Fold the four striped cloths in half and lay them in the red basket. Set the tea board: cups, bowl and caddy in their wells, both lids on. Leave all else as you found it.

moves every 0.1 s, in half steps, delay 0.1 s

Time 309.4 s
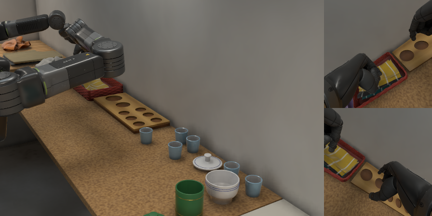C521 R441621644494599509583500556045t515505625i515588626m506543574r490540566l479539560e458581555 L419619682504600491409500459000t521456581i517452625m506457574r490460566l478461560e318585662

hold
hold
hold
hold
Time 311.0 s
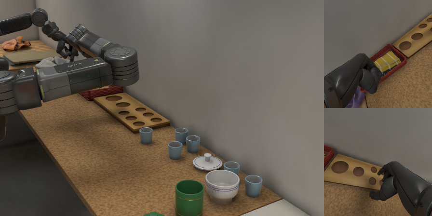C521 R455621609497598517599500517038t515509624i515582626m506543574r490540566l479539560e471581530 L397617686504599490407500463000t521456581i517452625m506457574r490460566l478461560e300587662

R547502410504534501500t500499500i500500499m501500500r500500499l500501500e515462425 L456496506
R549504411504534501500t500501500i500503500l500501500e513472423 L457496507500502500500
R551508411504536501500m500500501r500500501l500500501e511480425 L460498505500504500500
R553512411504538501500e508492430 L462498506500504500500
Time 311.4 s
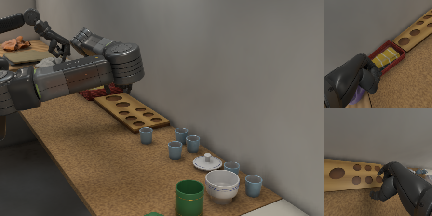C521 R463622594501598520600500496037t515511624i515582625m507543574r490540566l479540560e474575515 L390617688504599490406500465000t521456581i517452625m506457574r490460566l478461560e294587660

R554514414504538499500 L462498506
R554516414504536499500 L462496504500502500500
R552520415504532499500 L463498502500502500500
R551522419502530498500 L463496502
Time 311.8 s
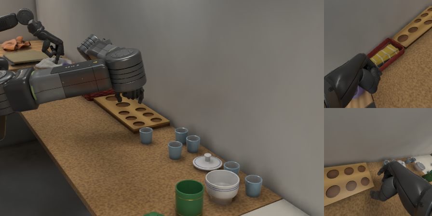C521 R474626578506597523596500472037t515511624i515583625m506543575r490540566l479539560e475578501 L383617689504599490406500467000t521456581i517452625m506457574r490460566l478461560e288588658

R550530423502526498500 L463498500
R547536427502522498500 L464498498
R538536439502518498500 L470498497
R527528455502512498500 L478496497
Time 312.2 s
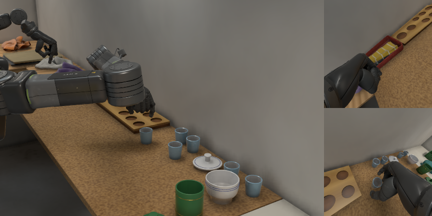C521 R484632564511597523591500458037t515511624i515583625m506543575r490540566l479539560e475583488 L376617689504599490406500467000t521456581i517452625m506457574r490460566l478461560e282588656

R516518475 L488498497
hold
L498498498
R498498500
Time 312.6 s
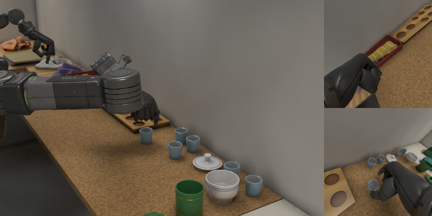C521 R486635561512597523589500455037t515511624i515583625m506543575r490540566l479539560e474584485 L374617689504599490406500467000t521456581i517452625m506457574r490460566l478461560e281589656

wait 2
R501504496
R501514494
R503524495
R503530495500502500500
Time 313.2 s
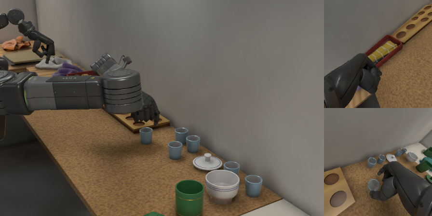C521 R486637561512597523590500456037t515511624i515583625m506543575r490540566l479539560e474585484 L374617689504599490406500467000t521456581i517452625m506457574r490460566l478461560e281589656

R503534495
R499536496
R498528498500500500500
R498522500
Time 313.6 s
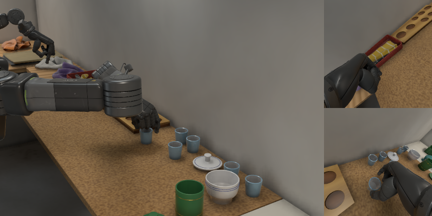C521 R486643560512597523589500455037t515511624i515583625m506543575r490540566l479539560e474588485 L374617689503599490406500467000t521456581i517452625m506457574r490460566l478461560e281589656

hold
hold
R498498498
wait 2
Rt500506500i500495500
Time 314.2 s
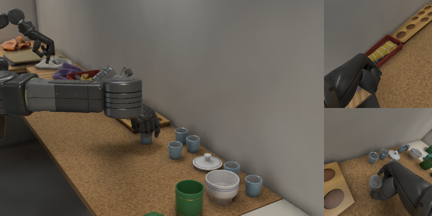C521 R486646560512597523589500455037t515511624i515583625m506543575r490540566l479539560e475588485 L374617689504599490406500467000t521456581i517452625m506457574r490460566l478461560e281589656

hold
Ri500495500
Rt500504500i500495500
Ri500495500
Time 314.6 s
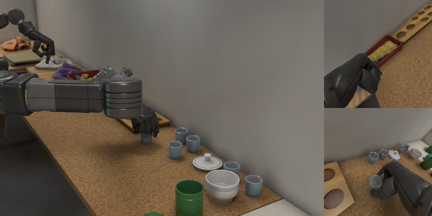C521 R486646560512597523589500455028t515517624i515577626m506543575r490540566l479539560e475588485 L374617689504599490406500467000t521456581i517452625m506457574r490460566l478461560e281589656

Rt500503500i500495500
Rt500504500i500495500
Rt499500500i500498500
Rt500505499i500495499m500500499r500500499l500500499
Rt501509499i501490498m500500497r500500497l501500497
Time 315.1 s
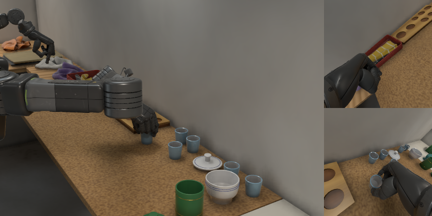C521 R486646560512597523589500455024t515519624i515573625m506543574r490540566l479539559e475588485 L374617689504599490406500467000t521456581i517452625m506457574r490460566l478461560e281589656

Rt501511498i501489498
Rm500500497r500500497l501500497
Rt500512498i501488498m500500497r500500497l501500497
Rm500500497r500500497
Rm500500497r500500497l500500498
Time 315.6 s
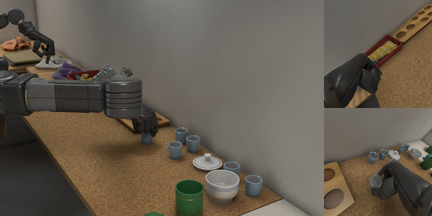C521 R486646560512597523589500455023t515520624i515572626m506543569r490540561l479539555e475588485 L374617689504599490406500467000t521456581i517452625m506457574r490460566l478461560e281589656

Rt501512498m500500497r500500497l500500498
hold
R500496498m500500497r500501498l500501498
R500486498
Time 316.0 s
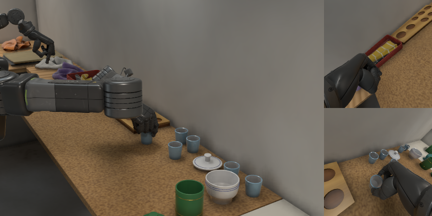C521 R486646560512597523589500455023t515520624i515572626m506543566r491540558l479540553e475588485 L374617689504599490406500467000t521456581i517452625m506457574r490460566l478461560e281589656

R500472502e500484500
R499458512m500501498r499501499l500501499e502478511
R503452525
R505460542
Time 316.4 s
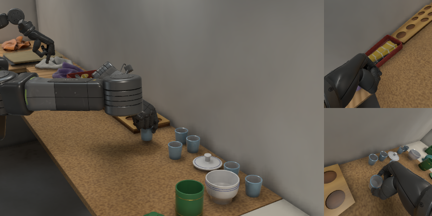C521 R487639562512597523589500455023t515520624i515572626m506544563r490541557l478541551e475585487 L374617689504599490406500467000t521456581i517452625m506457574r490460566l478461560e281589656

R508472555500498500500r500502499l500501499
R511484562
R513492562
R515496561
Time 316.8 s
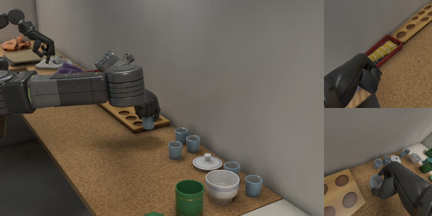C521 R488636573511597523589500455023t515520624i515572626m506544563r490543556l478542551e476583498 L374617689503599490406500467000t521456581i517452625m506457574r490460566l478461560e281589656

R516498563
R516498563
R515500563
R513502558
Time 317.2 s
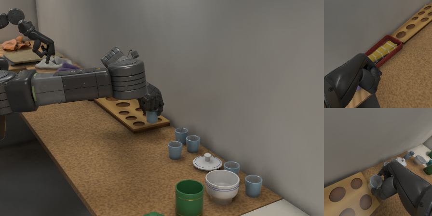C521 R491636585511597523589500455023t515520624i515572626m506544563r490543556l478542551e476583510 L374617689503599490406500467000t521456581i517452625m506457574r490460566l478461560e281589656

R513506552
R511512541
R508518528
R503514513
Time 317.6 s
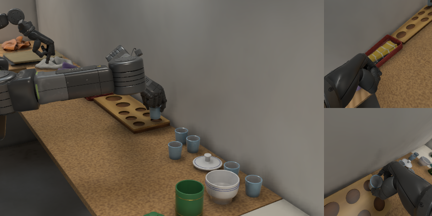C521 R494638595511597523590500455023t515520624i515572626m506544563r490543556l478542551e475584518 L374617689504599490406500467000t521456581i517452625m506457574r490460566l478461560e281589656

R501504504
hold
hold
hold
R501500496
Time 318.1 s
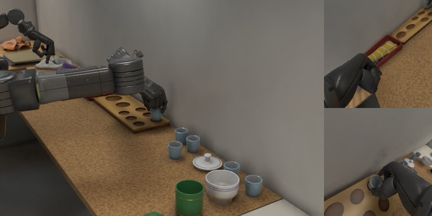C521 R494639597511597523590500455023t515520624i515572626m506544563r490543556l478542551e475585519 L374617689504599490406500467000t521456581i517452625m506457574r490460566l478461560e281589655

R501506496
R501510496
R498512498
R498510498
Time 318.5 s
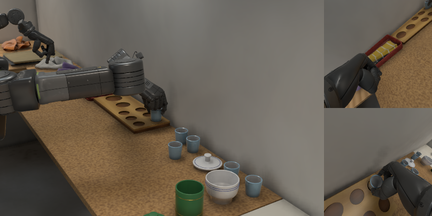C521 R494641597511597523590500455023t515520624i515572626m506544563r490543556l478542551e475586519 L374617689504599490406500467000t521456581i517452625m506457574r490460566l478461560e281589656

R498510498500502500500
R500508498
hold
R500498498
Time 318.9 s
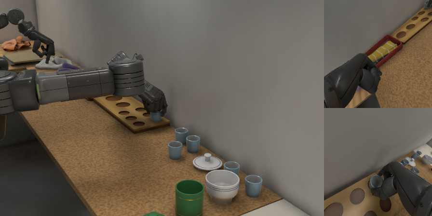C521 R494642597512597523589500455023t515520624i515572626m506544563r490543556l478542551e475586520 L374617689504599490406500467000t521456581i517452625m506457574r490460566l478461560e281588656

hold
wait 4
Rt500508499i501492499
R501498496t500502500i500498500
Rt500499500i500501500
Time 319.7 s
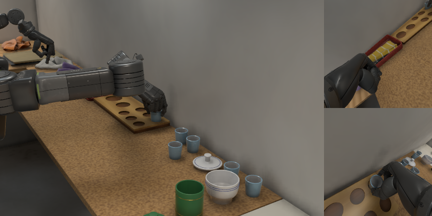C521 R494642597512597523589500455026t515518624i515573626m506544563r490543556l478542551e475586520 L374617689504599490406500467000t521456581i517452625m506457574r490460566l478461560e281589656

Rt500499500i500501500
Rt500498500i500502500
Rt500498500i500502500
Rt500494500i500507500m500499502r500499502l500499501
Rt500494500i500508500m500500506r500500504l500498504
Rt500496500m500500506r500499504l501497504
Rm500500506r500498506l501499505
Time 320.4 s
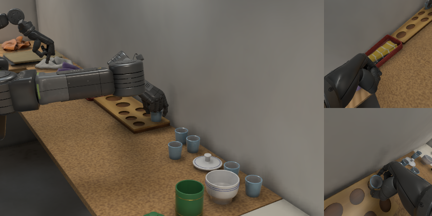C521 R494642597512597523589500455036t515512624i515582626m506544568r490542560l478540554e475586519 L374617689504599490406500467000t521456581i517452625m506457574r490460566l478461560e281589656

Rm500500505
Rm500500504r500499505l500500503
Rm500500503r500500502
Rr500500502l500500502
